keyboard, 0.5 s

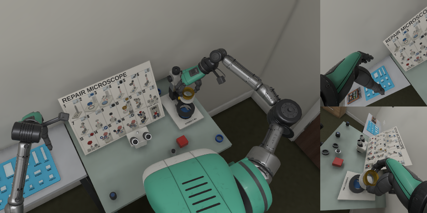R 142 1031 741, -2 100 0, -97 -2 -23, 50, tips 15 14 124, 24 79 125, 6 79 125, -10 42 56, -22 41 51. L -380 888 458, 0 100 0, 48 0 -88, 96, tips 15 12 123, 21 -106 124, 4 -106 125, -13 -107 122, -28 -104 102. Base. Camera 1229, 2 84 54, 100 -2 0

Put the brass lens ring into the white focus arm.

R> f1 s1 x15
